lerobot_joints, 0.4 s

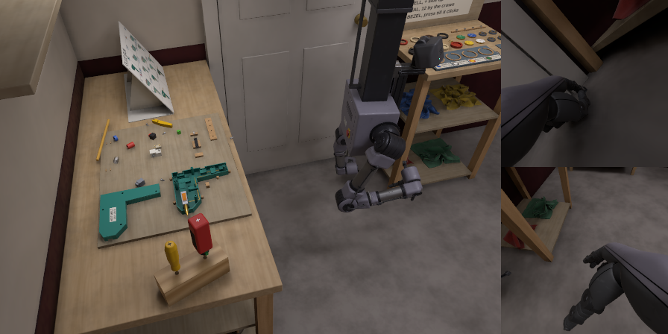R joints -29 1 136 -157 91 -165, 222 -64 343, -37 43 -82, 92 6 -39, 96, tips 15 -12 123, 26 105 124, 5 106 125, -16 106 122, -40 102 103. L joints -14 8 25 -89 -49 161, 114 476 -11, -1 37 -93, -24 -90 -35, 0, tips 33 -78 95, 26 -110 121, 5 -40 64, -11 -38 59, -27 -36 55. Torso joints 24. Base. Camera -509 -1487 1846, -2 73 -68, 100 -1 -4
{"right_j1.pos": -28.8, "right_j2.pos": 1.3, "right_j3.pos": 136.3, "right_j4.pos": -156.6, "right_j5.pos": 90.8, "right_j6.pos": -165.1, "right_grip.pos": 100, "right_thumb_x.pos": 15.0, "right_thumb_y.pos": -12.0, "right_thumb_z.pos": 123.1, "right_index_x.pos": 25.9, "right_index_y.pos": 105.4, "right_index_z.pos": 124.4, "right_middle_x.pos": 5.0, "right_middle_y.pos": 106.3, "right_middle_z.pos": 125.3, "right_ring_x.pos": -16.1, "right_ring_y.pos": 106.2, "right_ring_z.pos": 121.7, "right_little_x.pos": -39.7, "right_little_y.pos": 102.0, "right_little_z.pos": 103.2, "left_j1.pos": -14.4, "left_j2.pos": 8.5, "left_j3.pos": 25.2, "left_j4.pos": -89.2, "left_j5.pos": -49.2, "left_j6.pos": 160.9, "left_grip.pos": 0, "left_thumb_x.pos": 32.8, "left_thumb_y.pos": -77.8, "left_thumb_z.pos": 94.6, "left_index_x.pos": 26.5, "left_index_y.pos": -110.2, "left_index_z.pos": 121.5, "left_middle_x.pos": 5.0, "left_middle_y.pos": -40.0, "left_middle_z.pos": 64.3, "left_ring_x.pos": -11.3, "left_ring_y.pos": -37.8, "left_ring_z.pos": 59.0, "left_little_x.pos": -26.8, "left_little_y.pos": -36.0, "left_little_z.pos": 54.8, "t1.pos": 24.0, "forward.pos": 0.0, "left.pos": 0.0, "turn_left.pos": 0.0}

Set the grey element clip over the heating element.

{"right_j1.pos": -28.8, "right_j2.pos": 1.3, "right_j3.pos": 136.3, "right_j4.pos": -156.6, "right_j5.pos": 90.8, "right_j6.pos": -165.1, "right_grip.pos": 100, "right_thumb_x.pos": 15.0, "right_thumb_y.pos": -12.0, "right_thumb_z.pos": 123.1, "right_index_x.pos": 25.9, "right_index_y.pos": 105.4, "right_index_z.pos": 124.4, "right_middle_x.pos": 5.0, "right_middle_y.pos": 106.3, "right_middle_z.pos": 125.3, "right_ring_x.pos": -16.1, "right_ring_y.pos": 106.2, "right_ring_z.pos": 121.8, "right_little_x.pos": -39.7, "right_little_y.pos": 102.0, "right_little_z.pos": 103.2, "left_j1.pos": -18.2, "left_j2.pos": 5.5, "left_j3.pos": 28.7, "left_j4.pos": -90.4, "left_j5.pos": -52.0, "left_j6.pos": 161.3, "left_grip.pos": 0, "left_thumb_x.pos": 33.4, "left_thumb_y.pos": -78.3, "left_thumb_z.pos": 94.4, "left_index_x.pos": 26.5, "left_index_y.pos": -108.9, "left_index_z.pos": 121.9, "left_middle_x.pos": 5.0, "left_middle_y.pos": -40.0, "left_middle_z.pos": 64.1, "left_ring_x.pos": -11.0, "left_ring_y.pos": -37.9, "left_ring_z.pos": 58.9, "left_little_x.pos": -26.5, "left_little_y.pos": -35.6, "left_little_z.pos": 55.3, "t1.pos": 23.9, "forward.pos": 0.0, "left.pos": 0.0, "turn_left.pos": 0.0}
